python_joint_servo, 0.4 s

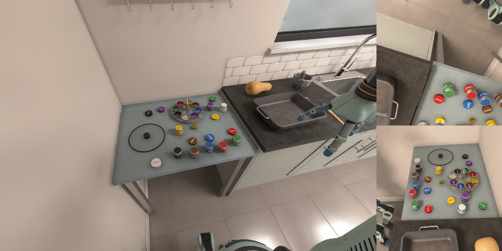R joints 38 3 100 4 72 -130, 327 -251 332, 1 0 -100, 0 100 0, 142, tips 0 -82 147, 71 41 147, -71 41 147. Torso joints 300. Base. Camera 43 206 692, 68 -2 -73, -3 -100 0
arm.servo_j([0.671, 0.050, 1.752, 0.071, 1.254, -2.261])
arm.gripper.move(0.142)
arm.move_thumb(0.000, -0.082, 0.147)
arm.move_index(0.071, 0.041, 0.147)
arm.move_middle(-0.071, 0.041, 0.147)
torso.move(0.300)
base.move(0.000, 0.000, 0.000)

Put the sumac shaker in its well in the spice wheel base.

arm.servo_j([0.670, 0.053, 1.751, 0.070, 1.254, -2.260])
base.move(0.095, 0.020, 0.091)
